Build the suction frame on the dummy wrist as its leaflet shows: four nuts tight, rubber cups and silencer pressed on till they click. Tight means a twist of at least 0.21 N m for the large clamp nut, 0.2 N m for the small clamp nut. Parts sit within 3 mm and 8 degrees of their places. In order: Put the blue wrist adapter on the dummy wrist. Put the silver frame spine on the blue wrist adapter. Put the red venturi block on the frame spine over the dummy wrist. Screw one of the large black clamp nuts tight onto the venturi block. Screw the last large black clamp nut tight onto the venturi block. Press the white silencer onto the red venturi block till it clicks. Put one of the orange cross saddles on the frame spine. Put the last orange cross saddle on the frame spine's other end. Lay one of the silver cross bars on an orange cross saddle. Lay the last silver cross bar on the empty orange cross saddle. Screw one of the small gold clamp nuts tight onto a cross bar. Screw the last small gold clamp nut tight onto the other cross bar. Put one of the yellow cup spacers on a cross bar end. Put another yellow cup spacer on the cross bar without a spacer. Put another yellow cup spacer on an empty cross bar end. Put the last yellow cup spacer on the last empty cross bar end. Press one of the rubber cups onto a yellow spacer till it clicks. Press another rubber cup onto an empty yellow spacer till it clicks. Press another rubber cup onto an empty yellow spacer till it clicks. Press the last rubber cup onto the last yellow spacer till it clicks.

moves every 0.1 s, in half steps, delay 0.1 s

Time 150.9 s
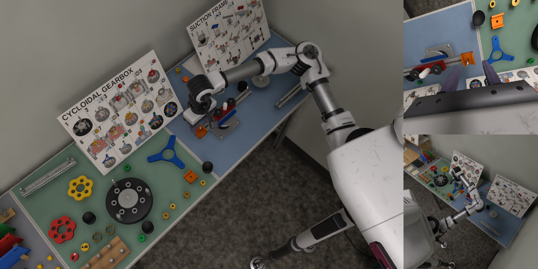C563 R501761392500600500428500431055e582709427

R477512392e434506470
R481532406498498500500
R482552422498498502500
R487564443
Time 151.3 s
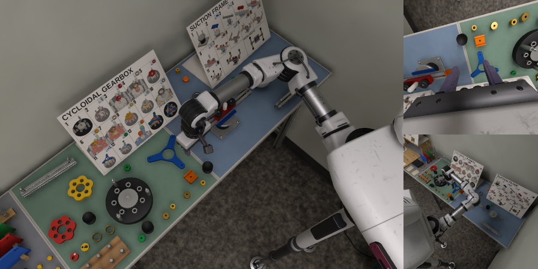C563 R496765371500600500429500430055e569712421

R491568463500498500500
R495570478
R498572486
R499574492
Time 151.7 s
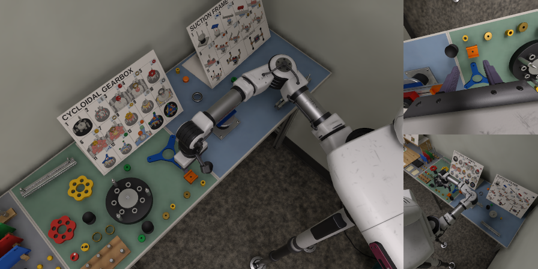C563 R495780364500600500430500429055e565718419

R500572496
R500566500
R500554500
R500532500
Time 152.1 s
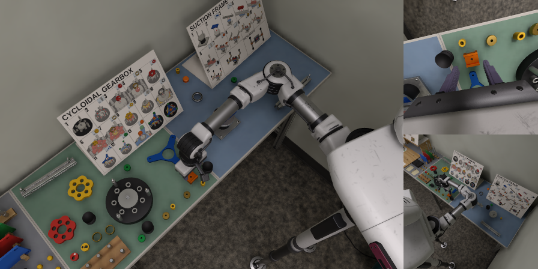C563 R495794363500600500430500429055e564725419

hold
hold
hold
R498520500
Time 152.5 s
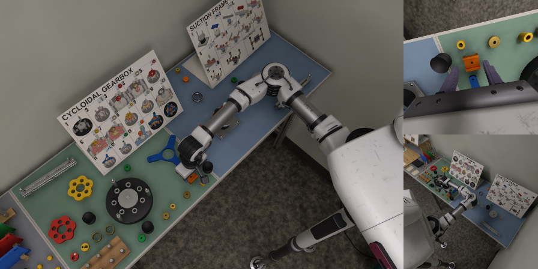C563 R495797363500600500430500429055e564725419

R496540500
R496548500
R496540500
R498526500
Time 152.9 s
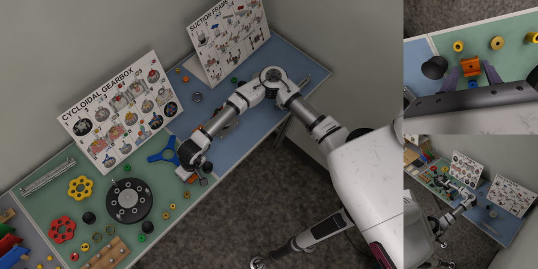C563 R494805363500600500430500429055e563730418

hold
hold
R500500500500502502460
R500500500500502502460
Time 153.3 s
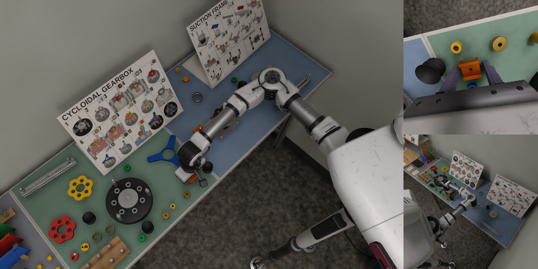C563 R494806363500600500429500429055e563730418

R500500500500500500460
hold
hold
R500500500500500500460
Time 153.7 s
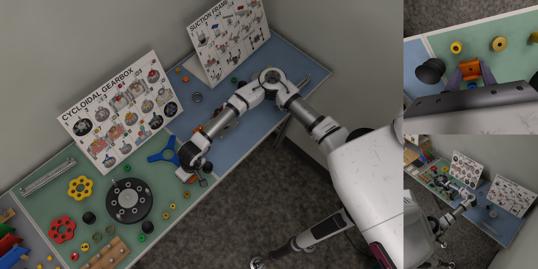C563 R494806363500600500429500429039e563730418

hold
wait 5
R500472500
R500440500
R500408502
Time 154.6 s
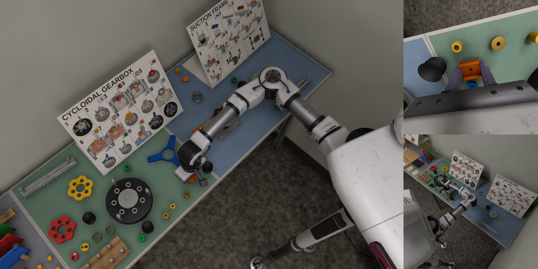C563 R494798363500600500429500429039e563727419

R501394508500496500500
R497390523500488500500e517450506
R497394539500480498500e521460510
R495406557500470498500e526464511
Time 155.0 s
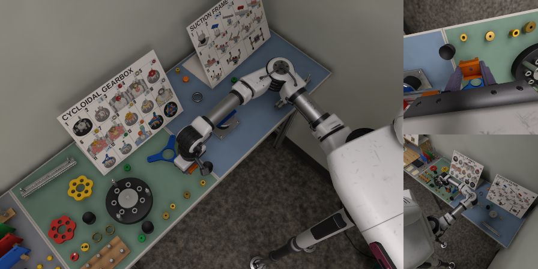C563 R493779368500600500435500424039e566717420

R494416569500464500500e530466513
R499432575500462500500
R507442576500460500500
R521454576500460500500
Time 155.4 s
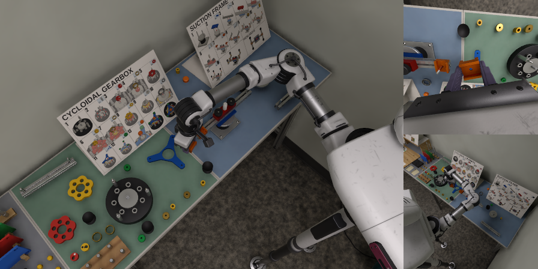C563 R494763382500600499458499409039e574712423

R535464574500460500500
R545474573500460500500
R551480574502460500500
R557486574500460500500
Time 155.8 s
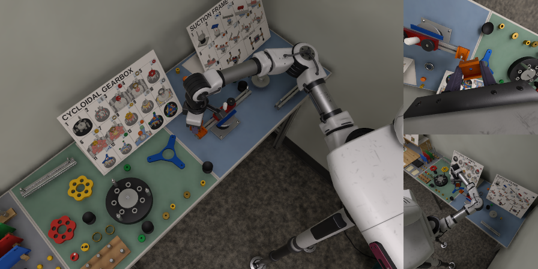C563 R502757398499600500485500401039e586711429

R563490573500460500500
R569494572500460500500
R573496572500460500500
R575498571500460498500e586490510
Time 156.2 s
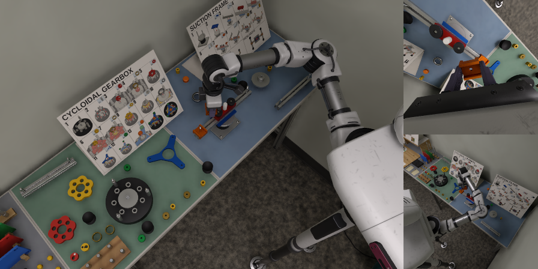C563 R516756413499600499514499401039e603713433

R575500573500460498500e587488506
R575500573500460500500
R575500571500460500500
R575500571502460500500e580498494
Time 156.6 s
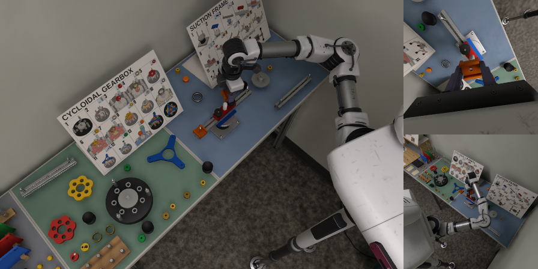C563 R532756428499600499542499409039e621713434

R575502571502460500500e577486489
R570510566500464500500e569492488
R559520557500468498500e555512491
R541536541500476498500
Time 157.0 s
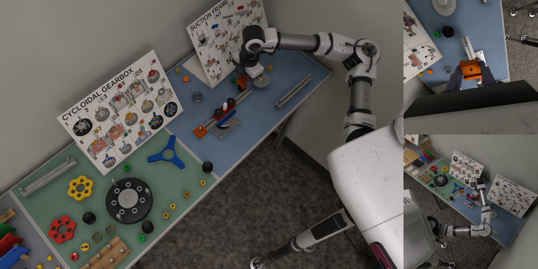C563 R547758441500600499564500423039e635713432

R525550523500486500500
R511554511
R504548503
R500530500
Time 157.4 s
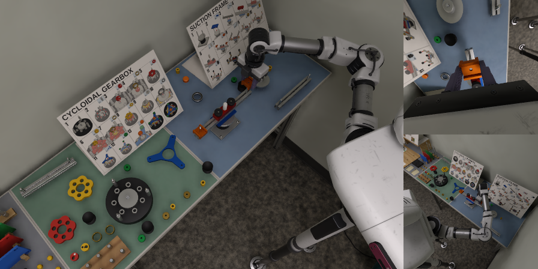C563 R550768445500600499568500427039e639719432

hold
hold
hold
R500502502500498500500
R500504504
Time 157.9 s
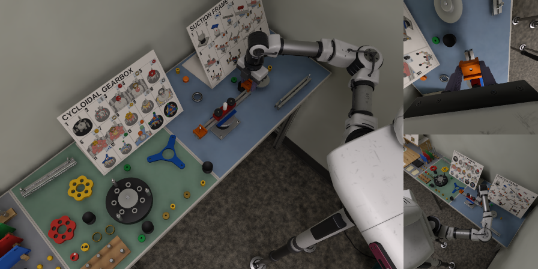C563 R550769445500600499568500427039e639719432

R500506502
R500508500
R500512500
R500514500
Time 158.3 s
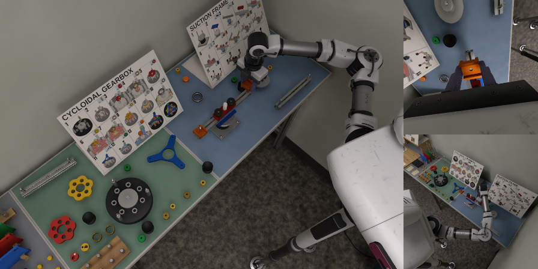C563 R550771445500600499569500428039e639720432

R500514500
R500512500
R500508500
hold
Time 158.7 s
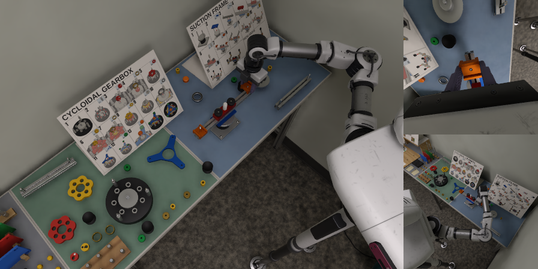C563 R550774445500600499569500428039e639722433

hold
hold
R500516500
R500532500
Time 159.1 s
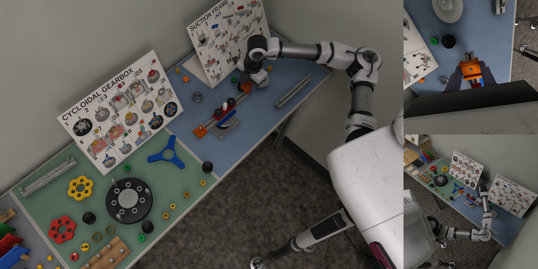C563 R550775445500600499569500428039e639722433

R500536500
R498530498
R500526498
R500520498
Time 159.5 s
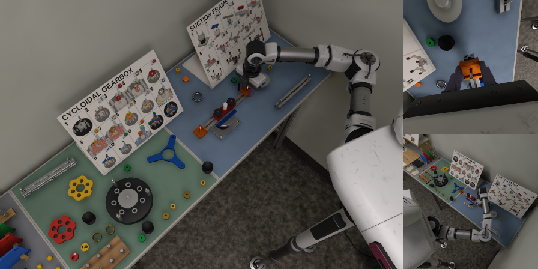C563 R550782445500600499569500428039e639725433

R500512500500500502500
hold
hold
R500502500500500500510
R500500500500500500513
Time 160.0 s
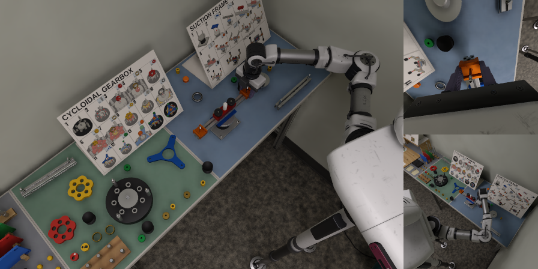C563 R550782445499600500569500428039e640726433

hold
hold
hold
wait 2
R500472500
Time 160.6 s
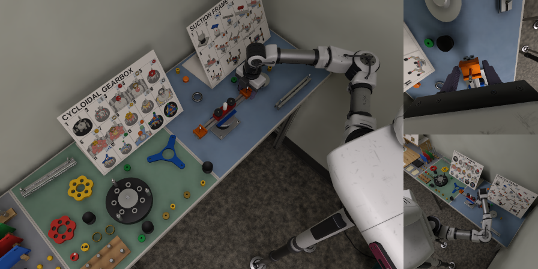C563 R550783445499600500569500428052e640726433

R500444500
R502416502
R510406503500500500490
R540420511
